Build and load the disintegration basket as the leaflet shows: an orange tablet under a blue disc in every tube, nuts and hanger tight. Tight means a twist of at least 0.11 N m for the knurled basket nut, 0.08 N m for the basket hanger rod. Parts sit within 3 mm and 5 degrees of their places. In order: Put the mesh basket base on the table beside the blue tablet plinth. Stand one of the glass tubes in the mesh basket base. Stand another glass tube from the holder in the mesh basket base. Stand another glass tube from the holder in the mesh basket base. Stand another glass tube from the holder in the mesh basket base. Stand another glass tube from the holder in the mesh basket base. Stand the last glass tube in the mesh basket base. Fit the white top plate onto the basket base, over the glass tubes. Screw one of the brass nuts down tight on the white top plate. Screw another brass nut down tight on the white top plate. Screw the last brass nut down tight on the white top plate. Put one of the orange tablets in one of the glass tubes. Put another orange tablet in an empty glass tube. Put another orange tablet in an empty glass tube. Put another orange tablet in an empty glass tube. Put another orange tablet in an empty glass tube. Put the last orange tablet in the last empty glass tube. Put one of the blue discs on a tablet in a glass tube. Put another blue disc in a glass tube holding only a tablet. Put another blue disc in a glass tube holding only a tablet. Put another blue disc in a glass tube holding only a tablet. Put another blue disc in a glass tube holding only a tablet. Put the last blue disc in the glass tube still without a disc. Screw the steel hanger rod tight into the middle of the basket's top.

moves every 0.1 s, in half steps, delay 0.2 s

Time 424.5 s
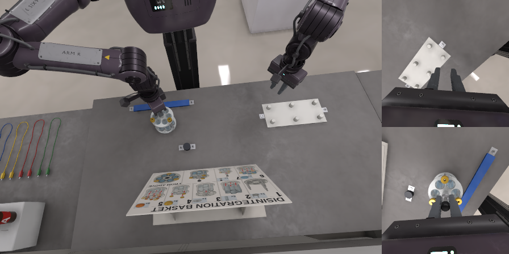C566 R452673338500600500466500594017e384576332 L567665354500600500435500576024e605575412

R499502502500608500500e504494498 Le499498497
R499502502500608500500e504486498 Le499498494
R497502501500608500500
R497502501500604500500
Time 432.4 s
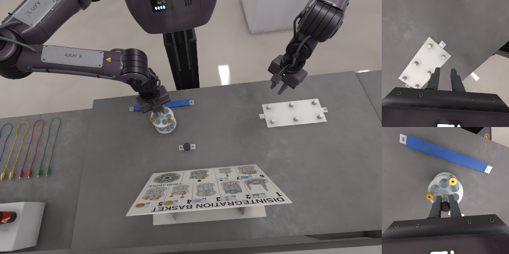C566 R452674338500600500590500545017e383579332 L567666354500600500435500576024e605575412

hold
hold
hold
R497490501
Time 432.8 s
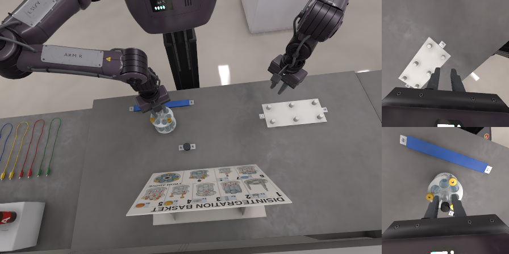C566 R452674338500600500590500544030e384579332 L567665354500600500435500576024e605575412

R496474502e500478500
R498444503e499444502
R493418503500498500500e496418510
R471414508502488501500e470416528
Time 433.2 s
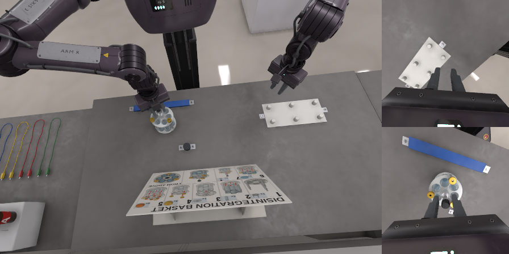C566 R452669338500600500590500544030e383577332 L567665354500600500435500576024e605575412

R444422514502478501530e443424552
R420446518500470500500e420456570
R413470518500466500500e414494576
R434484515500472500500
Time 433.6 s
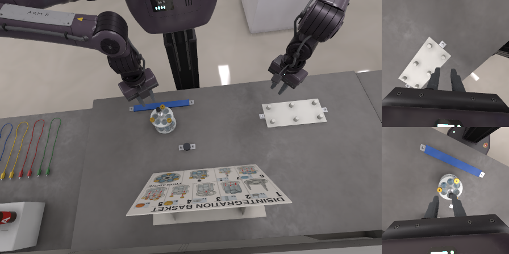C566 R441651340500600500582500558034e371558344 L567666354500600500435500576024e605575412

R460490510502482501500
R481496504502492501500
hold
hold
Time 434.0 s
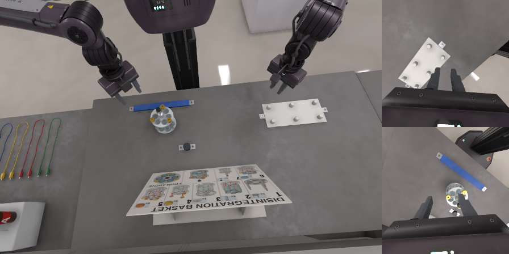C566 R431648343501600500572499569060e361560354 L567665354500600500435500576024e605575412

hold
hold
hold
hold
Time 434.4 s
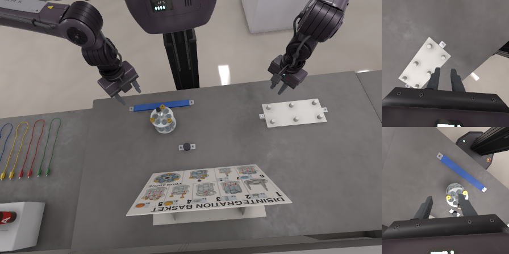C566 R431648342500600500572500569060e361560354 L567666354500600500435500576024e605576412

hold
hold
hold
hold
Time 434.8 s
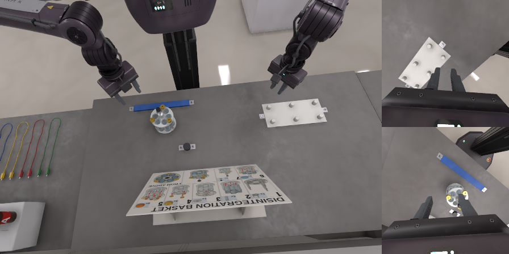C566 R431648342500600500572500569060e361560354 L567666354500600500435500576024e605576412

hold
hold
hold
hold
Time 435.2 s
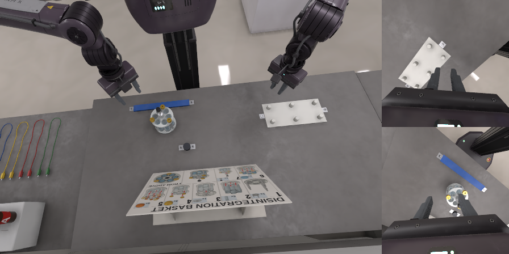C566 R431648342500600500572500569060e361560354 L567665354500600500435500576024e605576412

done
